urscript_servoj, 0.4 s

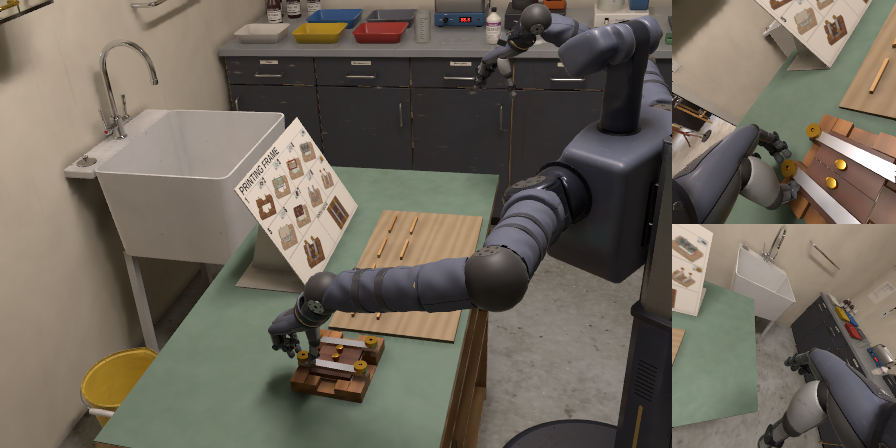R joints 96 54 -63 108 -106 97 -131, 537 -247 293, 0 0 -100, 100 0 0, 96, tips 15 -12 123, 21 106 124, 4 106 125, -13 107 122, -28 104 102. L joints 68 120 -88 104 109 -36 -19, 309 620 59, -2 0 -100, -100 -9 2, 33, tips 15 -23 125, 24 -71 125, 6 -71 125, -10 -40 66, -22 -39 59. Torso joints 660. Base. Camera -607 1228 966, 68 -54 -50, -65 -75 -8
servoj([1.6767, 0.9384, -1.0932, 1.8805, -1.8578, 1.6893, -2.2921]) # right
rq_move(0) # right
set_thumb([0.015, -0.012, 0.123]) # right
set_index([0.021, 0.106, 0.124]) # right
set_middle([0.004, 0.106, 0.125]) # right
set_ring([-0.013, 0.107, 0.122]) # right
set_little([-0.028, 0.104, 0.102]) # right
servoj([1.1781, 2.0944, -1.5343, 1.8155, 1.8941, -0.6236, -0.3397]) # left
rq_move(167) # left
set_thumb([0.015, -0.023, 0.125]) # left
set_index([0.024, -0.071, 0.125]) # left
set_middle([0.006, -0.071, 0.125]) # left
set_ring([-0.010, -0.040, 0.066]) # left
set_little([-0.022, -0.039, 0.059]) # left
set_torso([0.660])
set_base([0.000, 0.000, 0.0000])

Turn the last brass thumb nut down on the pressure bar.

servoj([1.6754, 0.9383, -1.0938, 1.8819, -1.8588, 1.6880, -2.2908]) # right
servoj([1.0139, 2.1178, -1.4475, 1.9849, 1.2563, -0.5846, 0.6948]) # left
set_middle([0.006, -0.070, 0.125]) # left
set_ring([-0.010, -0.041, 0.066]) # left
set_little([-0.021, -0.039, 0.059]) # left
set_torso([0.661])
